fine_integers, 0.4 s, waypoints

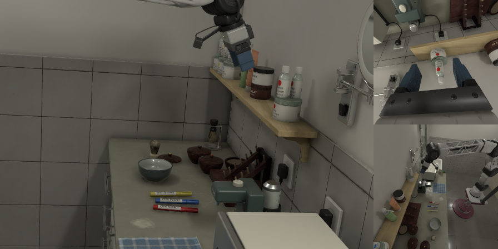R 954 322 486, 42 0 -91, 0 100 0, 70. Camera 546 -1101 713, 18 95 -27, 98 -16 9
95437,32167,48637,-14,27042,-37,6978

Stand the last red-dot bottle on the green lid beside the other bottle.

done
